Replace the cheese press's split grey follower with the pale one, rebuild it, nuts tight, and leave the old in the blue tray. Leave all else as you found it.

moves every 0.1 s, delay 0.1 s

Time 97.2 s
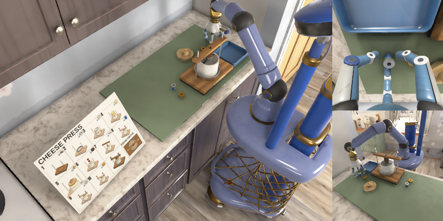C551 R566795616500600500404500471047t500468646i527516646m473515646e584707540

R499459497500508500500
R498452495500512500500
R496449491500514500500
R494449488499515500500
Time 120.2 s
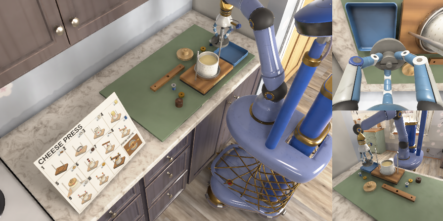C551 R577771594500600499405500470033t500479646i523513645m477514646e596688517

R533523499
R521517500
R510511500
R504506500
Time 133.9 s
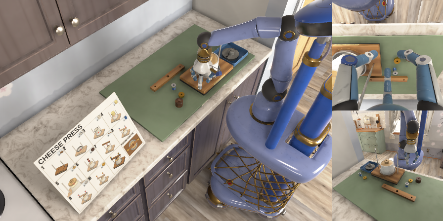C551 R537771508501600500404501471052t500466646i529517646m471517647e614679491

R454521484
R457521486500500501500
R463520489
R475516492
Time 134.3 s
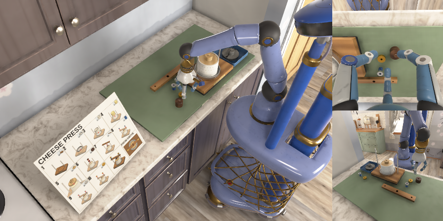C551 R519780502501600500404501471052t500466646i529517646m471517647e594683489

R487512496
R495507499
R498504500
hold
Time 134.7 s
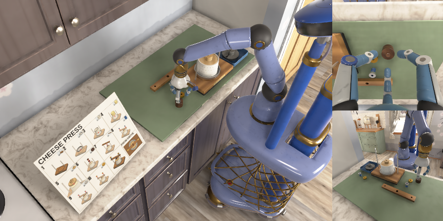C551 R514784500501600500404501471052t500466646i529517646m471517647e587686488

hold
hold
R499506501
R499514501
R500522501
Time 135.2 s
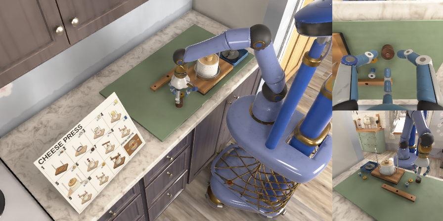C551 R514785500500600500404500471052t500466646i529517646m471517647e586687488

R500527500t500502500i498499500m502499500
R500525500i497498499m504498499e488506496
R500517500t500506499i492496498m508495498
R501509500t500501500i499500500m501499500
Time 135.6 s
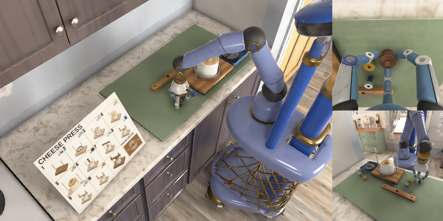C551 R513796500500600500404500471049t500467646i528516646m472516647e581689487

Ri502501501
Rm497502501
Rt500502501i499499501m502499501
Rt500504500i496498500m504498500
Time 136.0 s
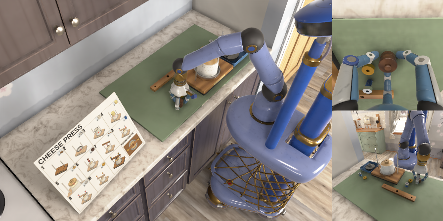C551 R514798500500600500404500471046t500469646i527515646m474515646e580690487

Rt500504500
Rt500505500i495497500m505497500
Rt500505500
Rt500501500i499500500m501499500
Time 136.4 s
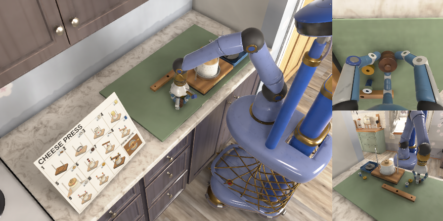C551 R514798500500600500404500471037t500474647i523513647m477513647e580690487

Rt500504498i494497497m506497497
Rt500508497i489494495m511494495
Rt500511496i486492494m515492493
hold
hold
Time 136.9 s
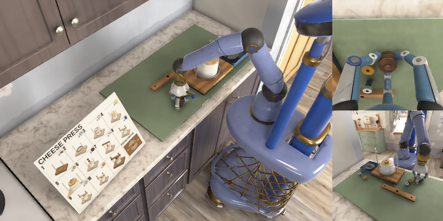C551 R514798500500600500404500471035t500475646i522513646m478513646e580690487

R501493500
R503485501
R514477502
R526471504
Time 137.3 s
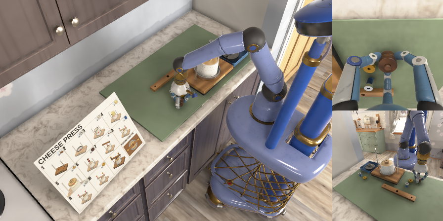C551 R514795501500600500404500471035t500475646i522513646m478513646e582689487

R537469506
R544470508
R547472511
R547473515
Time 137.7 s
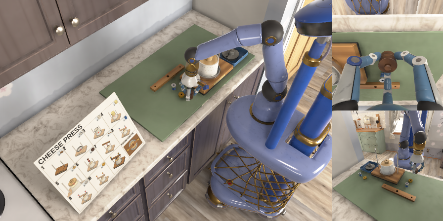C551 R528783503499600500404499470035t500475646i522513646m478513646e600681489

R545474520
R541473525
R534474532
R526474540
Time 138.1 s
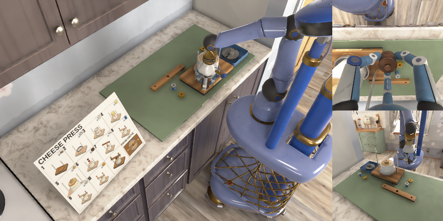C551 R547771511499600500404499471035t500475646i522512646m478513646e622678492

R516476546500500499500
R508478549
R500480551
R495482552
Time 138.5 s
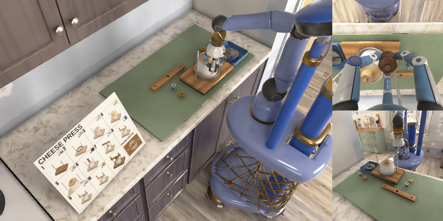C551 R555761529499600499404499470035t500475646i522512646m478513646e626679493

R493487550
R493493543
R494499528
R496504514
